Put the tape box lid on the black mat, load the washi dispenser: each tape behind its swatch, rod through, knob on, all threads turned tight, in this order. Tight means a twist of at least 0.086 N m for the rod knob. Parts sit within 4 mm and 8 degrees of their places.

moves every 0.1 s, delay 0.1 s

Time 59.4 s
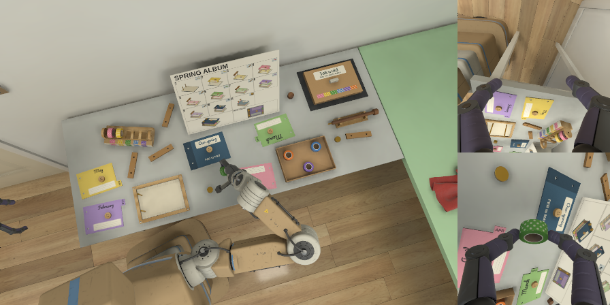C578 R496790294469588535458454578036t500473646i500526646e555730230 L306787252519597513446499584094t500556646i500445647e307716190

R438496512493505518500
R440495512492505517500
R440496513492505516500e467546555
R440497513491505516500e465533544
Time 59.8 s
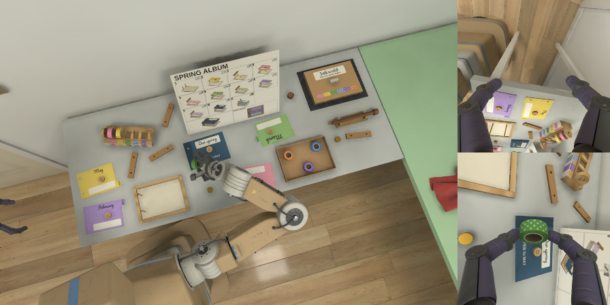C578 R469788300450581529477455586036t500473646i500526646e548745254 L306787252519597513446499584094t500556646i500445647e306715189

R439497515491504515500e465520536
R439498518491504514500e463516532
R441500521491504514500
R446502523492503513500
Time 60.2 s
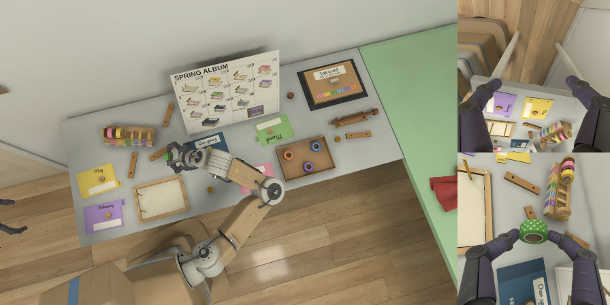C578 R442788308434572521492465593036t500473646i500526646e532756272 L306787252519597513446499584094t500556646i500445647e306715189

R450504524492503511500
R456505524493503510500
R461506523494502509500
R468506522495502507500
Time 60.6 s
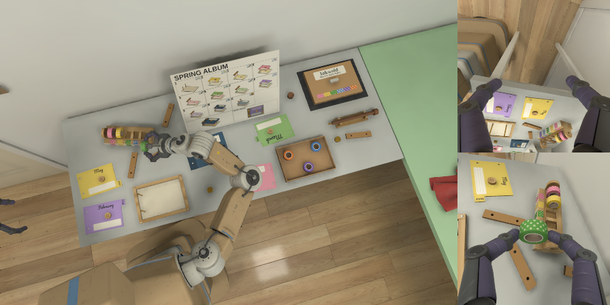C578 R419789319423562515501477597036t500473646i500526646e515764281 L306787252519597513446499584094t500556646i500445647e306715189

R472505522496501506500
R476505520497501505500
R478505520498502504500
R479505518498502504500
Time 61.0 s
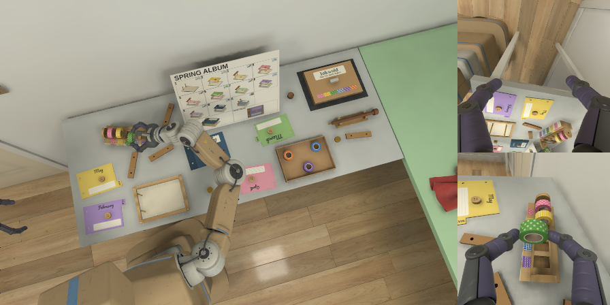C578 R406792329417555511504486599036t500473646i500526646e502766285 L306787252519597513446499584094t500556646i500445647e306715189

R483503514498501504500
R490502509498501502500
R496500505
hold
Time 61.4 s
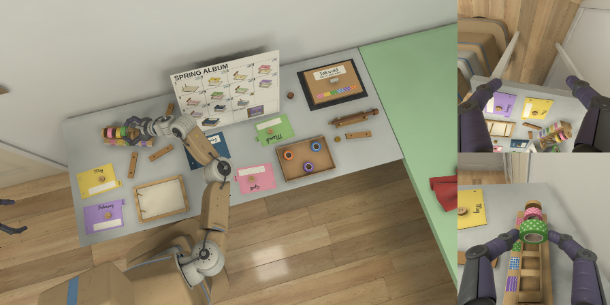C578 R398794336415552510506490599036t500473646i500526646e492765287 L306787252519597513446499584094t500556646i500445647e306715189

hold
hold
hold
R500503498
R500509498
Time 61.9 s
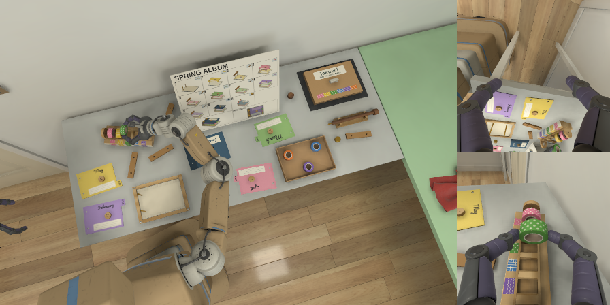C578 R398794337415552511506490599036t500473646i500526646e492765287 L306787252519597513446499584094t500556646i500445647e306715189

R500515498500499501500
R501518498
R501516499
R500513498
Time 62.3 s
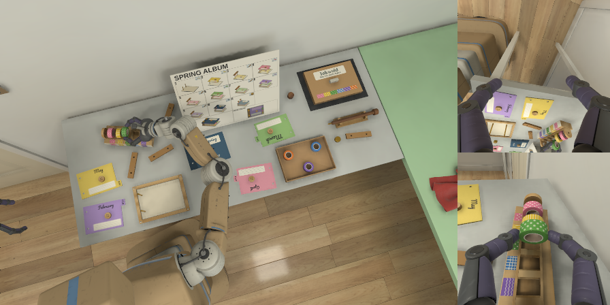C578 R398801337415551510506490599036t500473646i500526646e491768286 L306787252519597513446499584094t500556646i500445647e306715189

R500508498
R501504498t500511497i500486497
R501501498t500504499i500495499
Rt500499500i500501500
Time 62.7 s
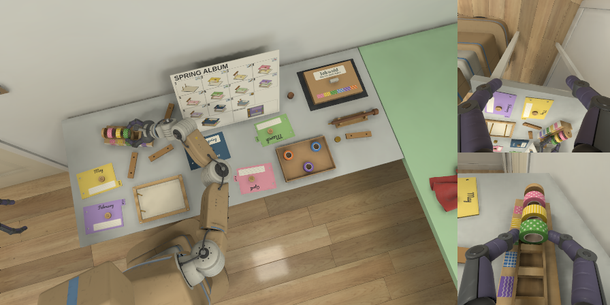C578 R398805336415551510505490599037t500473646i500526646e491770286 L306787252519597513446499584094t500556646i500445647e306715189

R501497499t500497500i500503500
R501494499t500495500i500504500
R503486498t500494500i500505500
R505478498t500496500
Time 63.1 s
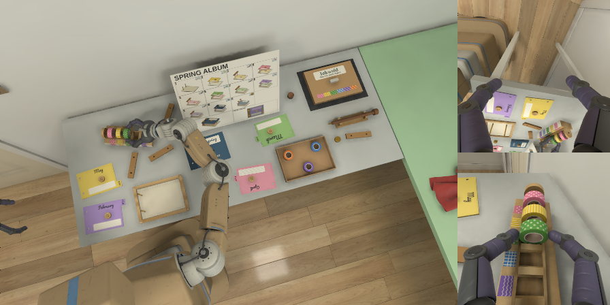C578 R398805337415551510505490599043t500470646i500529647e491770286 L306787252519597513446499584094t500556646i500445647e306715189

R510473497501500499500
R517473497503499498500
R527479497506499496500e521487501
R536487496509498494500e528490498
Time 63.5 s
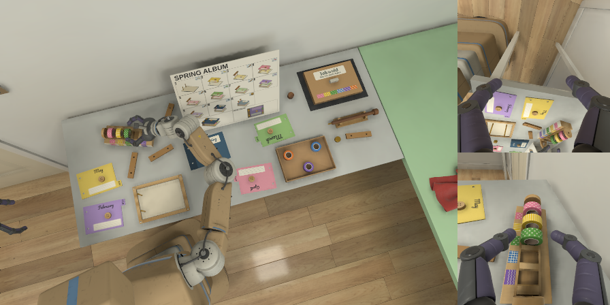C578 R402795336415552511505487599050t500466646i500533647e495766286 L306787252519597513446499584094t500556646i500445647e306715189

R543491495511497493500e533492494
R546493496512497493500
R551496496513497491500
R554497495514496490500
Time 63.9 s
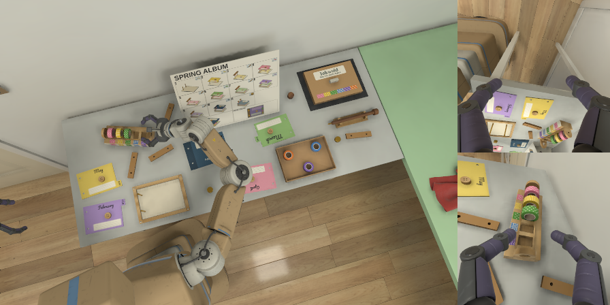C578 R420791335421558517500472596050t500466646i500533647e511762283 L306787252519597513446499584094t500556646i500445647e306715189

R557497495514496489500
R558498495514495489500
R560499495514495488500
R563500495514495487500
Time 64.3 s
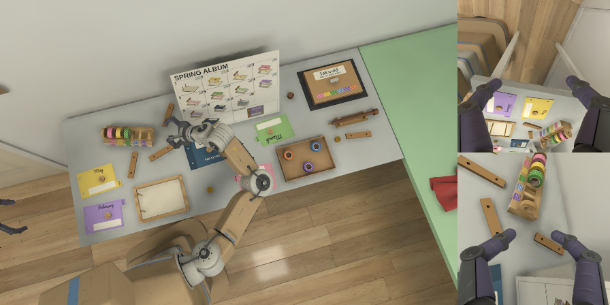C578 R445790333430566526489453587050t500466646i500533647e528758275 L306787252519597513446499584094t500556646i500445647e306715189

R564500495513494486500
R564501495513493485500
R562501495513494485500
R564502494512494485500
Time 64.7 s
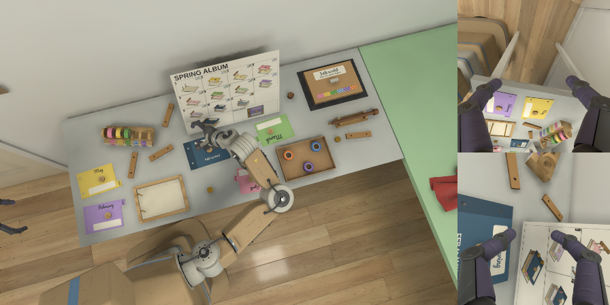C578 R473791331442573535470440574050t500466646i500533647e542751262 L306787252519597513446499584094t500556646i500445647e306716189

R564501494512493484500
R564501495512493484500
R565502495511493483500e513486472
R564502495510492483500
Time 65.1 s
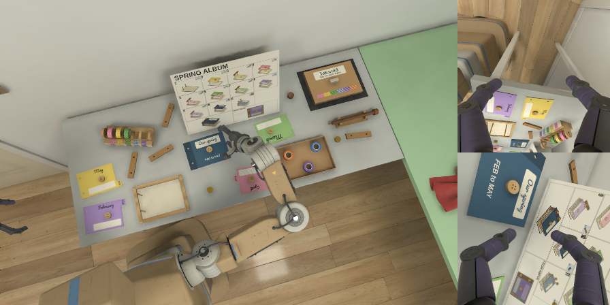C578 R502793328456578544449438559050t500466646i500533647e552742246 L306787252519597513446499584094t500556646i500445647e306716189

R564502495509492483500
R563502495509493483500
R563502495509493482500
R562502495508493482500
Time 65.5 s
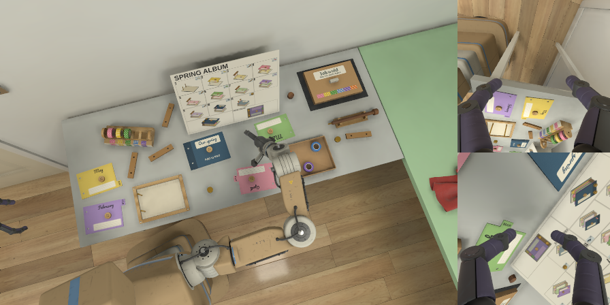C578 R531794326470581550428446544050t500466646i500533647e555736235 L306787252519597513446499584094t500556646i500445647e307716189

R562503495507493482500
R558503495506493483500
R557504495505493483500
R555505496504494483500
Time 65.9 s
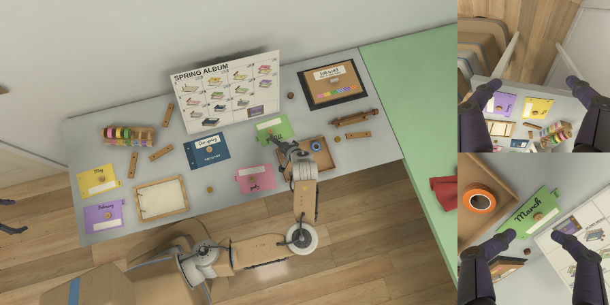C578 R558796324486582556412464530050t500466646i500533647e555732230 L306787252519597513446499584094t500556646i500445647e307716190

R550505497504494484500
R547506497503495485500
R543507496503495486500
R540507497502496487500
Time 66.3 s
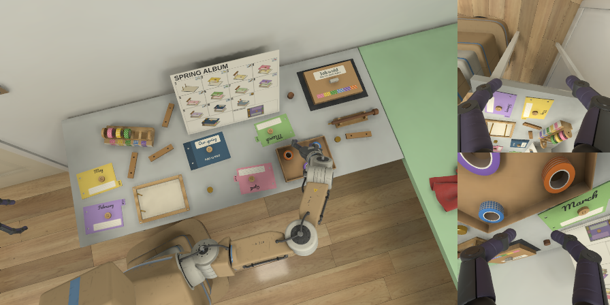C578 R582799322499581559403485520050t500466646i500533647e555732232 L306787252519597513446499584094t500556646i500445647e307716190

R529505498502497491500
R519503498501498494500
R509500498501499496500
R502499499
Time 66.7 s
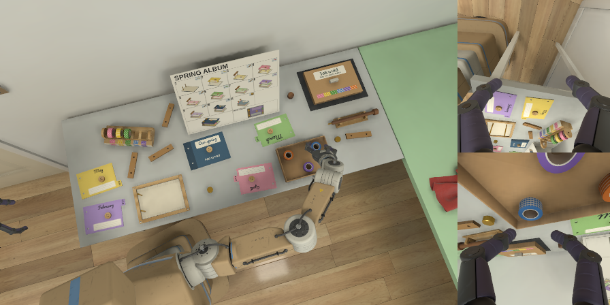C578 R596802321507579561401499514050t500466646i500533647e555734234 L306787252519597513446499584094t500556646i500445647e307716190

hold
hold
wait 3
R498498498
hold
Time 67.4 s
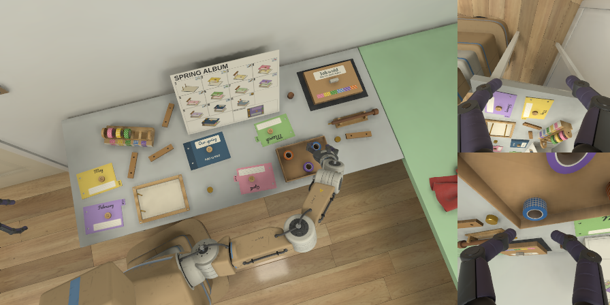C578 R597802321508579561401500514050t500466646i500533647e555734234 L306787252519597513446499584094t500556646i500445647e307716190

hold
R500498499
hold
R500501499500499500500
R500504499500497500500
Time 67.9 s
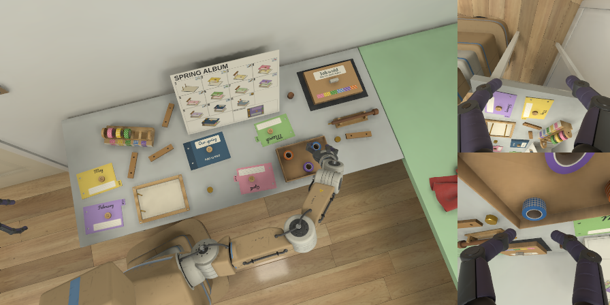C578 R596802321508579561401500514050t500466646i500533647e555734234 L306787252519597513446499584094t500556646i500445647e307716190

R500509500500495500500
R500515500500494500500
R500517500500496500500
R500515500500498500500
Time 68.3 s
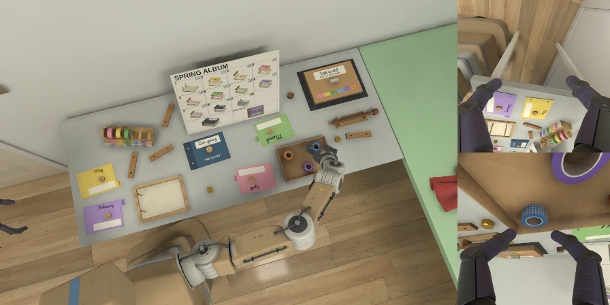C578 R597807321504579561400500507050t500466646i500533647e555738237 L306787252519597513446499584094t500556646i500445647e307716190

R499511500t500505500i500495500
R499507500
R500503499i500495500
Rt500505500i500495500
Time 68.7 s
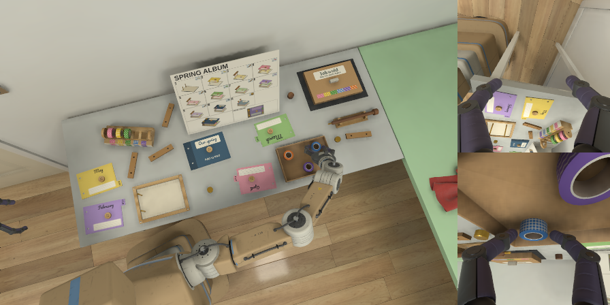C578 R597813322503579561400500505044t500470646i500530647e554741239 L306787252519597513446499584094t500556646i500445647e307716189

Rt500505500i500495500
Rt500501500i500499500
R499496499t500504499i500491498
R499492499t500509497i500484495
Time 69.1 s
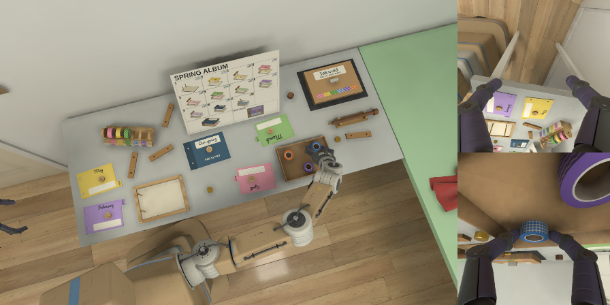C578 R597813322503579561400500505040t500472646i500528647e554741239 L306787252519597513446499584094t500556646i500445647e307716189

R499487499t500513496i500479493
R499482498i500481494
R500480498t500514496i500480494
R500484499
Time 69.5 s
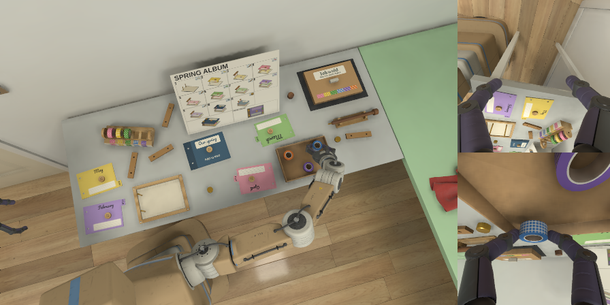C578 R597808322503579561400500505037t500473646i500526646e554739238 L306787252519597513446499584094t500556646i500445647e307716189

R499490499
hold
hold
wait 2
R495495494500501502500
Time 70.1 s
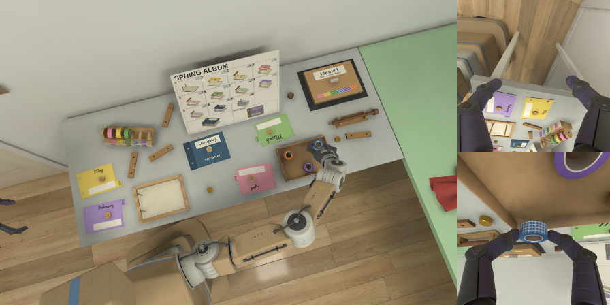C578 R596805322503579561400500505036t500473646i500526646e554737238 L306787252519597513446499584094t500556646i500445647e307716190

R489492489500502504500
R481489483499503506500
R474486478498504509500
R468484477497505511500
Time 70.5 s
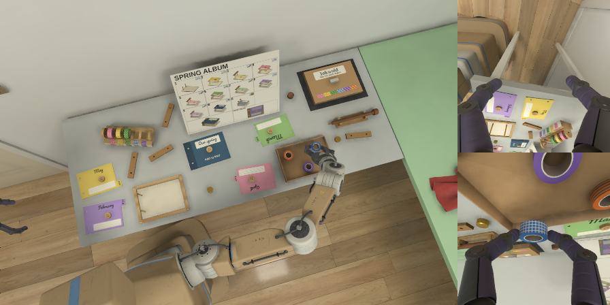C578 R592803318501579561401495508036t500473646i500526646e555733231 L306787252519597513446499584094t500556646i500445647e306716189

R463485477497505513500
R456485480496506515500e501495476
R451486482495507516500
R446488486494508517500
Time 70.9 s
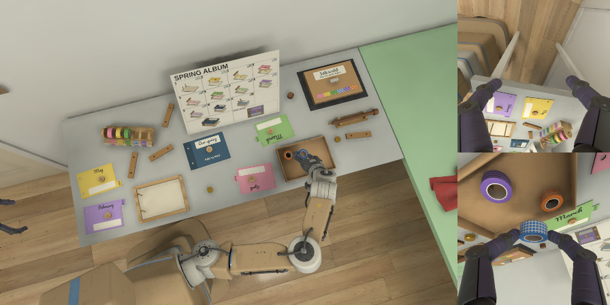C578 R575797309491581558404477518036t500473646i500526646e556729219 L306787252519597513446499584094t500556646i500445647e307716190

R441489489493508518500
R437490493492508518500
R436491496491509518500
R434492499490509518500
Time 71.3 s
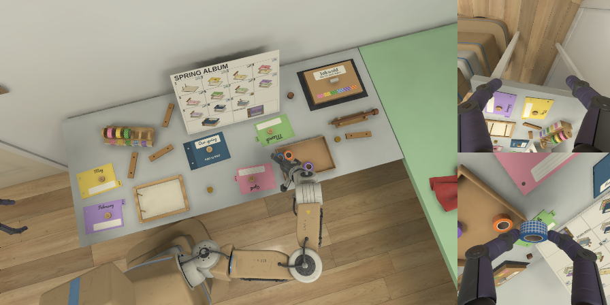C578 R550793305478582553416457533036t500473646i500526646e556729213 L306787252519597513446499584094t500556646i500445647e307716190

R432493500490509518500
R432494502490509517500
R434495502489509517500
R433495502488509517500
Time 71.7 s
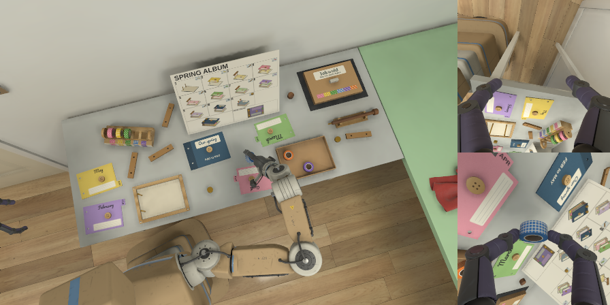C578 R521790306465582545435444551036t500473646i500526646e556732220 L306787252519597513446499584094t500556646i500445647e307716190

R434494503488508516500
R433494503488508516500
R434495503487508515500
R435496504487508514500
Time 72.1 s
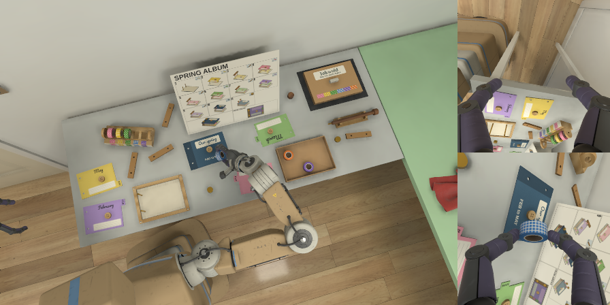C578 R492789309450579537457441569036t500473646i500526646e555738236 L306787252519597513446499584094t500556646i500445647e307716190

R435496505486508514500
R435497506486508513500
R438498508487507512500e466521547
R440499511487507511500
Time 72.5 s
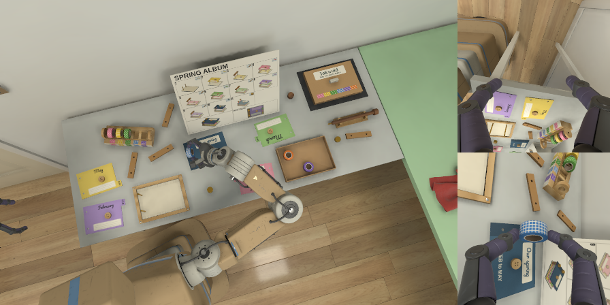C578 R463788312439574528478450584036t500473646i500526646e545749258 L306787252519597513446499584094t500556646i500445647e307716189

R442500513487506510500
R446503515488505509500
R450503517489505508500
R455504518490505507500
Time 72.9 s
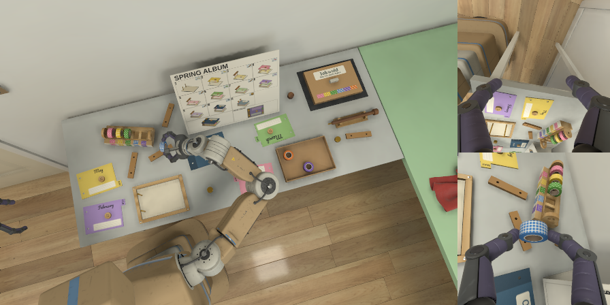C578 R437788319430568519492466594036t500473646i500526646e528756275 L306787252519597513446499584094t500556646i500445647e306716189

R460505519491504506500
R466505519493503505500
R471506518494503504500
R473506518495503503500
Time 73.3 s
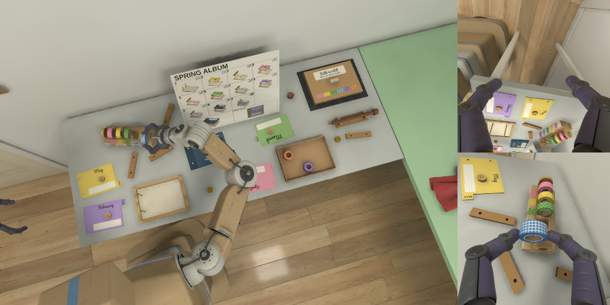C578 R419791327424564513500480598036t500473646i500526646e511759284 L306787252519597513446499584094t500556646i500445647e306715189

R475505517495503503500
R480503513496502503500
R486501509498502502500
R495501503
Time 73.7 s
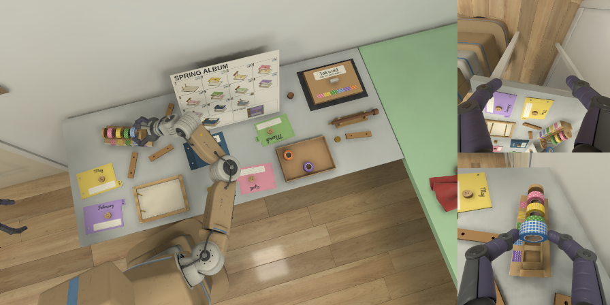C578 R407794335422561510504489599036t500473646i500526646e497759287 L306787252519597513446499584094t500556646i500445647e306715189

R499499500
hold
hold
hold
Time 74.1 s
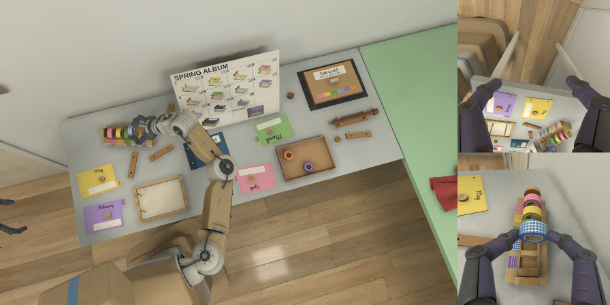C578 R406794336421561511505489599036t500473646i500526646e495759288 L306787252519597513446499584094t500556646i500445647e306715189

hold
R502498498
hold
R502499498
R501499498
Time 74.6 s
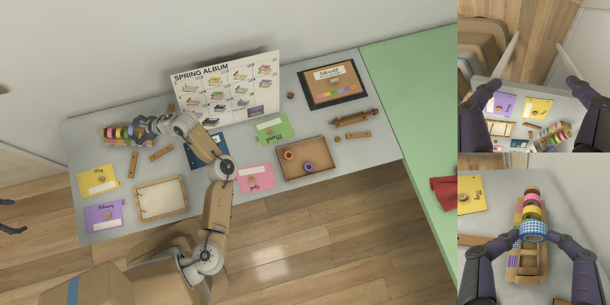C578 R406794336421561511505489599036t500473646i500526646e496759288 L306787252519597513446499584094t500556646i500445647e306715189

hold
hold
R500503498
R500509498
R500515498
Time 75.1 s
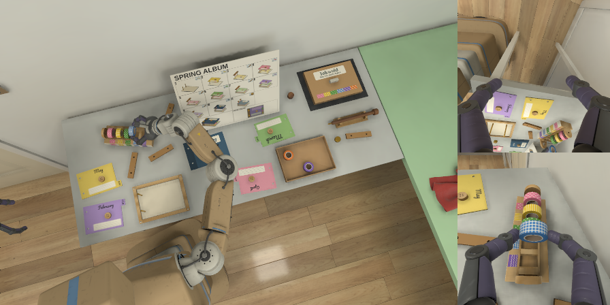C578 R406795336421561511505489599036t500473646i500526646e496760287 L306787252519597513446499584094t500556646i500445647e306715189

R500517498500501499500
R500516498
R500512498500500500500
R500508498
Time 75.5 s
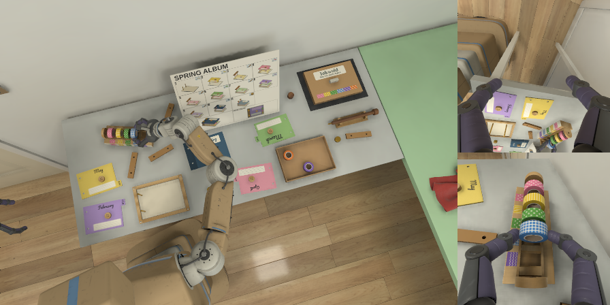C578 R406803336422562511506489599036t500473646i500526646e496764287 L306787252519597513446499584094t500556646i500445647e306715189

R500504499t500511497i500486496
R501502499t500504499i500495499
Rt500499500i500501500
R501497498t500497500i500503500
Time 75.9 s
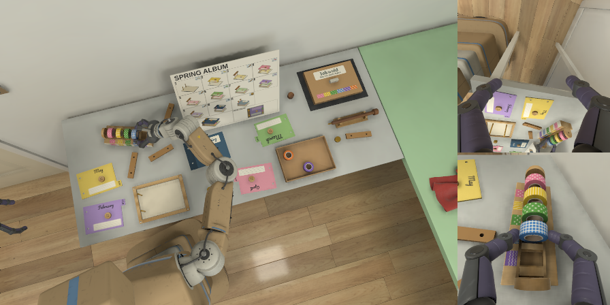C578 R406805336422562511506489599038t500473646i500527646e496765286 L306787252519597513446499584094t500556646i500445647e306715189

R501494498t500495500i500504500
R503486499t500494500i500505500
R505478498t500496500e502486503
R509473497501499499500t500499500
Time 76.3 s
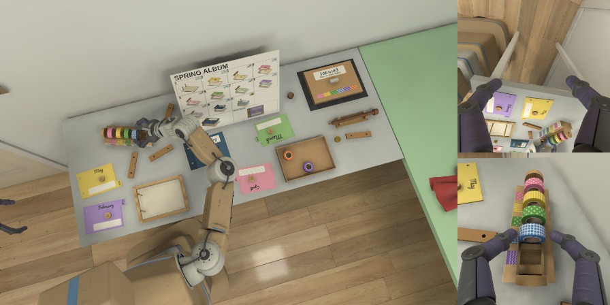C578 R407802336422561511506489599048t500467646i500531646e496764287 L306787252519597513446499584094t500556646i500445647e306715189

R515473496503499498500
R524480494505498497500
R534488492508497495500
R542493491510495493500
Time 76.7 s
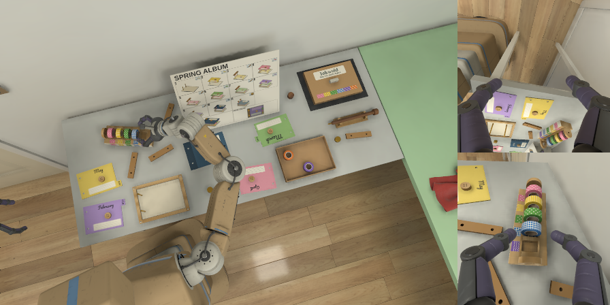C578 R415792334424564513503483599050t500467646i500533646e503758286 L306787252519597513446499584094t500556646i500445647e306715189

R546496490511494492500
R550497489512494491500
R552497489512494490500
R555497488512493489500
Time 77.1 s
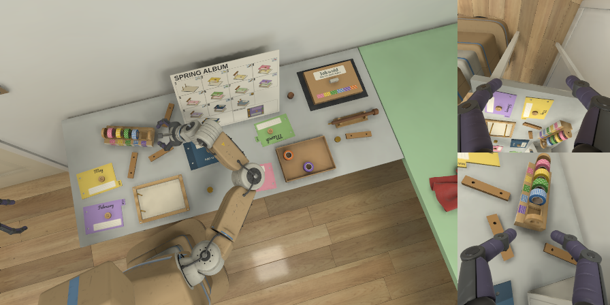C578 R436791330432570519492467594050t500467646i500533646e519756281 L306787252519597513446499584094t500556646i500445647e306716189

R559498487513492488500
R560498487513492488500
R561498488512492487500
R563499487512491486500
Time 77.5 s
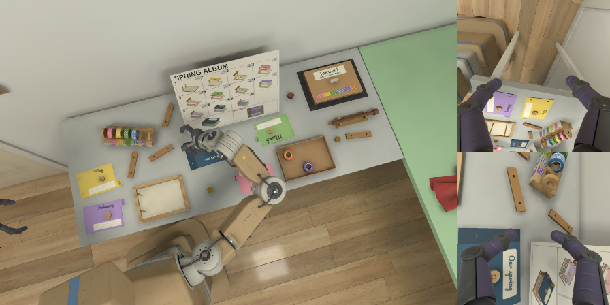C578 R462791324443577527475452584050t500467646i500533646e535752270 L306787252519597513446499584094t500556646i500445647e306716189

R562500487512491486500
R562501487511491486500
R562501487510490486500
R562502487510490485500
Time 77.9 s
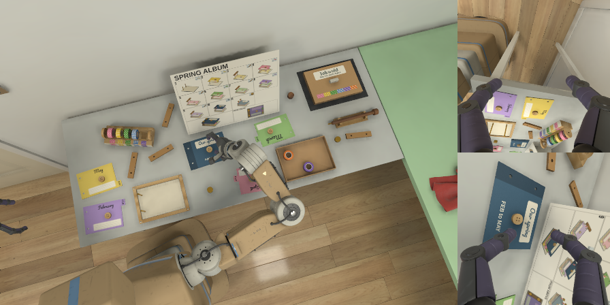C578 R490792319456583534453446570050t500467646i500533646e548746253 L306787252519597513446499584094t500556646i500445647e306716189

R561503487510490485500
R563503487509490484500e512480463
R562502487508490484500
R562503488508490484500
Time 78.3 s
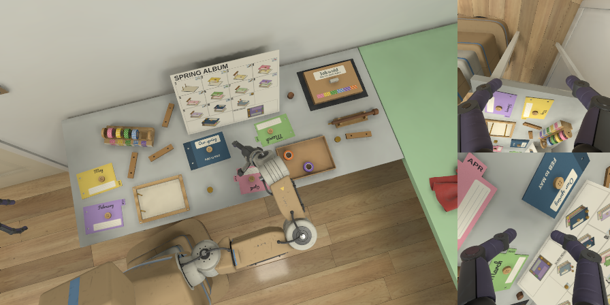C578 R518794313469587540431451554050t500467646i500533646e555739236 L306787252519597513446499584094t500556646i500445647e306716189

R561504488508490484500
R560505487507490483500
R558505488506491484500
R556505488505491484500
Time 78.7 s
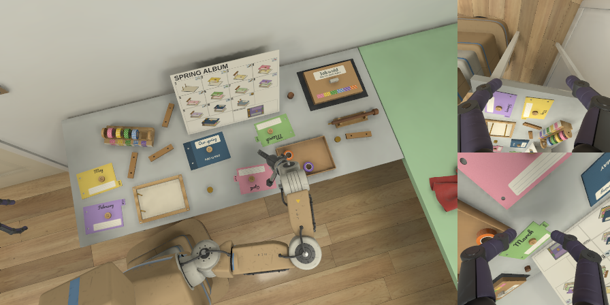C578 R546796307484588545414465537050t500467646i500533646e556733222 L306787252519597513446499584094t500556646i500445647e306716190

R553505489504491485500
R551505490503492485500
R549506490503492486500
R545505490503493487500
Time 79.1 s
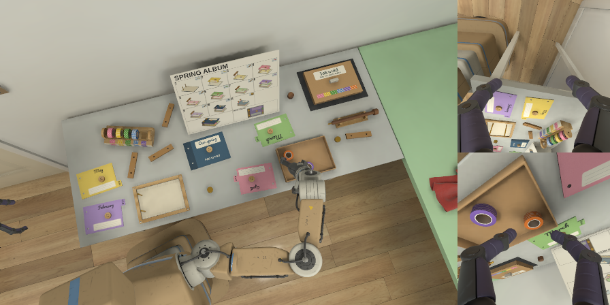C578 R570799303497587548404484524050t500467646i500533646e556730216 L306787252519597513446499584094t500556646i500445647e307716190

R539504491502494488500
R530503493502495490500
R519502495501497494500
R509499497501499497500
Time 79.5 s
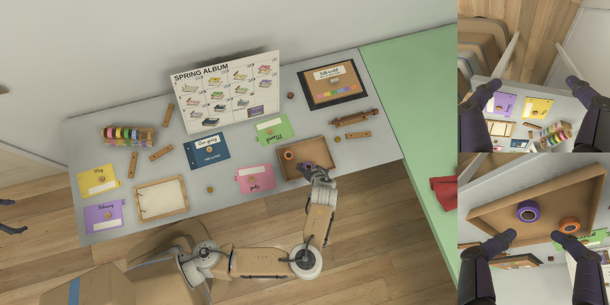C578 R585802299506586551401498514050t500467646i500533646e556730215 L306787252519597513446499584094t500556646i500445647e307716190

hold
R500498499
hold
R499499499
R499503499500498500500
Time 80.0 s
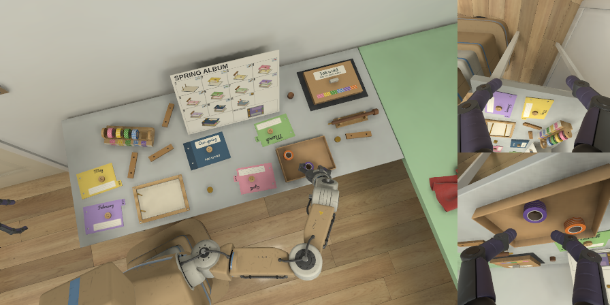C578 R587802299507586551401500514050t500467646i500533646e556730215 L306787252519597513446499584094t500556646i500445647e307716190

R499507500500495500500
R500513502500494500500
R500518502500495500500
R499517501500497500500
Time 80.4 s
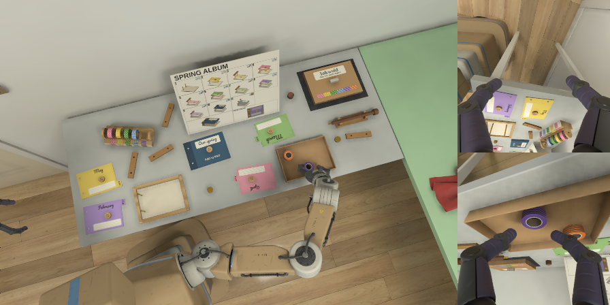C578 R587807300503586551400500507050t500467646i500533646e556731216 L306787252519597513446499584094t500556646i500445647e307716190

R499515500t500505500i500495500
R500509499
R500504499t500505500
R499501499t500505500i500495500
